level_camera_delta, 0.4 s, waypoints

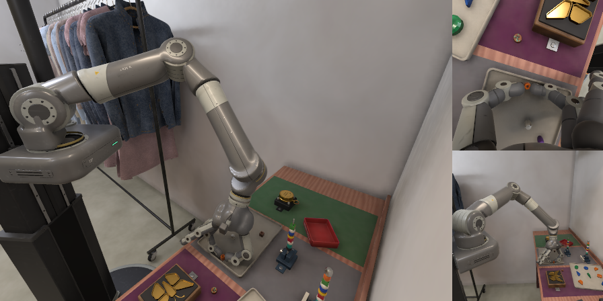R -12 540 418, -26 93 -25, -89 -12 45, 8, tips 0 -18 157, 30 119 162, 0 13 160, -30 116 164. Base. Camera 1431, 0 42 91, 100 0 0

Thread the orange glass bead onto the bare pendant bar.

R501488500500500500497t500501499i500494504m500497499r500498502 B500500500
